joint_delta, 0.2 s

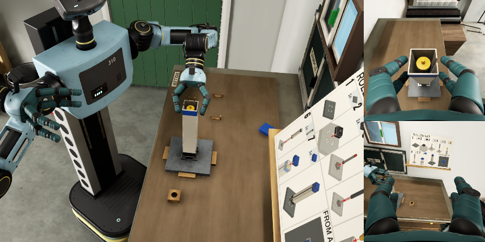R joints 26 60 50 135 -79 89 -81, 352 -298 445, 85 49 -19, 51 -85 12, 112, tips 19 -66 131, 19 66 131, -19 66 131, -19 -66 131. L joints 69 55 -48 127 -92 66 -82, 451 59 246, 39 -67 -63, -87 -50 -1, 62, tips 18 39 131, 19 -40 131, -19 -39 131, -19 39 131. Torso joints 629. Base. Camera 919 -571 993, -44 55 -71, 79 62 -1

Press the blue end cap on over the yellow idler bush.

L506532530510545513488499t500501500i500500500m500499500r500500500 B500500500
